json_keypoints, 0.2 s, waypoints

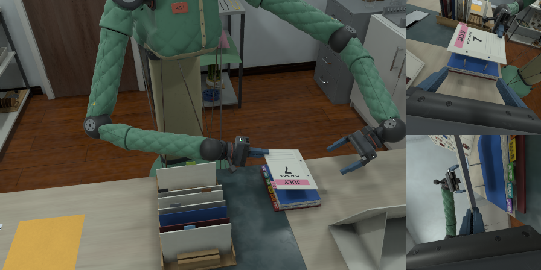R 705 78 111, 34 93 -15, -4 -15 -99, 3. L 856 283 127, -23 -81 -54, -96 27 0, 110. Base. Camera 1575 -504 1012, -74 28 -62, 38 92 -3
{"right": {"points": [663.8, -33.6, 129.5, 705.5, 79.3, 122.6, 704.6, 75.8, 99.6]}, "left": {"points": [883.7, 380.2, 191.9, 793.8, 300.3, 127.3, 919.1, 265.6, 126.9]}, "base": [0.0, 0.0, 0.000]}

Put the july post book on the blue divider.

{"right": {"points": [667.7, -22.3, 127.5, 709.3, 90.3, 119.3, 708.6, 87.4, 99.5]}, "left": {"points": [883.6, 380.3, 192.1, 793.7, 300.4, 127.4, 919.0, 265.7, 126.9]}}
